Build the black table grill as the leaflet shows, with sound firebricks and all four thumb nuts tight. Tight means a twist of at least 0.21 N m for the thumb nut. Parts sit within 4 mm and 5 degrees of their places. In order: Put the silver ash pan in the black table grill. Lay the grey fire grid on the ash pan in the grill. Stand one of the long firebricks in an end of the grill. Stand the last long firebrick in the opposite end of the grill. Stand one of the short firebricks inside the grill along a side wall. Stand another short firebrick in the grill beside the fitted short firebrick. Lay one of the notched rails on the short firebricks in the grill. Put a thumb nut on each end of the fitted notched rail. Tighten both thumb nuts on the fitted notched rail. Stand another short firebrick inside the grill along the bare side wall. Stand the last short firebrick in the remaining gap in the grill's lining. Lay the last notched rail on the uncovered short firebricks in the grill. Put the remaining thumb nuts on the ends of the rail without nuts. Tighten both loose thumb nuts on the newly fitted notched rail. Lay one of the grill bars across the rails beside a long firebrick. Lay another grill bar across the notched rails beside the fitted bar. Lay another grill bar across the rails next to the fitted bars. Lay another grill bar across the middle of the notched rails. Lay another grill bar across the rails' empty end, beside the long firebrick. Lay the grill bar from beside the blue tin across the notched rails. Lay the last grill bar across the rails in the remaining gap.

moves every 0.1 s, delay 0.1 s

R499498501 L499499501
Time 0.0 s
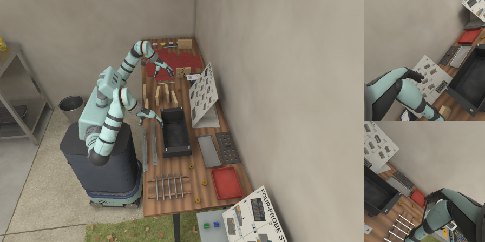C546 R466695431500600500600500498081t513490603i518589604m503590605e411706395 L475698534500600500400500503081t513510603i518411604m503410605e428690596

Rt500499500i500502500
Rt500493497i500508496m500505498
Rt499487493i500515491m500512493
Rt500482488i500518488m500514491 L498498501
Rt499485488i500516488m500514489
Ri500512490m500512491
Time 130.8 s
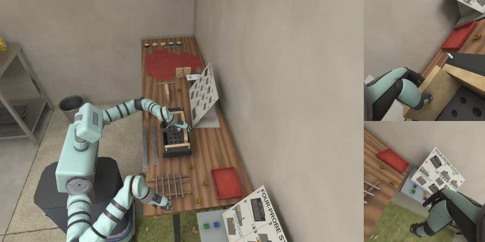C546 R481745354500600500598500478031t513509604i513569605m505537562e412723305 L507761475515599505401515503014t512471603i521444606m503445605e434748529

L501501500
L500503500
L499506500
L499507500t506469483
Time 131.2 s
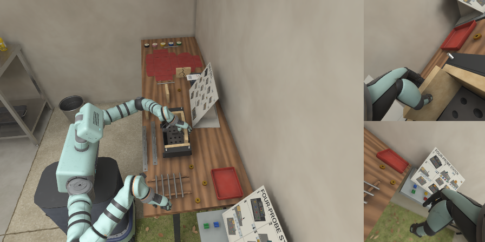C546 R481745354500600500598500478031t513509604i513569605m505537562e412723304 L508761475515599505401515504014t512471603i518444606m504445605e434747528

L500509501
hold
Lt506469483i499528488
Lt506468482i499528487
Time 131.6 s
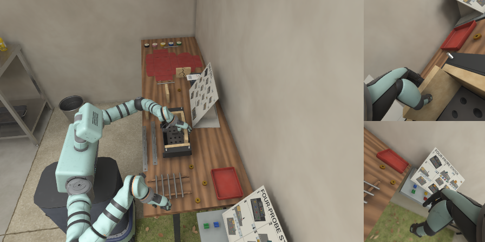C546 R481745354500600500598500478031t513509604i513569605m505537562e412723305 L507761475516599505401515504013t511470602i518444606m504445605e434748529

hold
L499510500t505475488i499522491m500511495
Lt501491497i500508498m500504499
L498510501499500500500t500501500i501500500m501500500
L494510500497499498500t501502500i501499500m501499500
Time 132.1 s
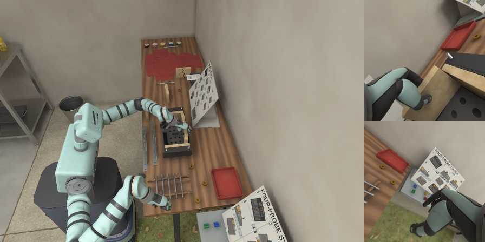C546 R481745354500600500598500478031t513509604i513569605m505537562e412723305 L507762475516599504401516504015t510471602i516443605m503444606e434748529

L491509498495497494500t501502500i501498500m500498500
L492503499496495490500t501501500i500497500m500497501
L495497501499492487500t501505501i501496500m500494501
L501495502500491491500t502506501i500498500
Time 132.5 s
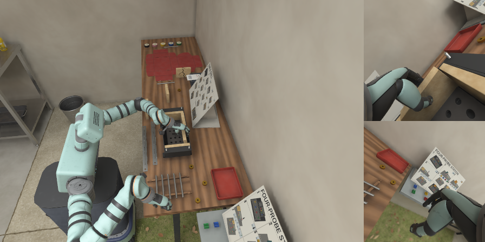C546 R482745354500600500598500478031t513509604i513569605m505537562e412724305 L505764474528596501404528497020t511474603i517441606m504442606e431751532

L506496502500492496500t502506502i501500500m500499500
L510498502500495498500t501504501i500501500
L510499502
L506499502
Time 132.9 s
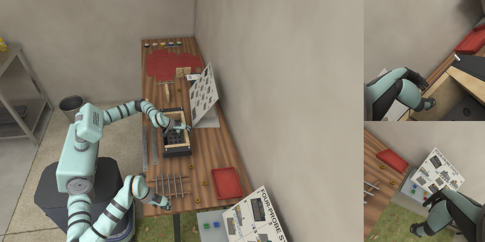C546 R481745354500600500598500478031t513509604i513569605m505537562e412723304 L509763475534594504407534488028t512480604i518440606m504440606e433752531

L501498501500500501500
L498493500500500504500
L497487500499500507500
L498481500498500511500
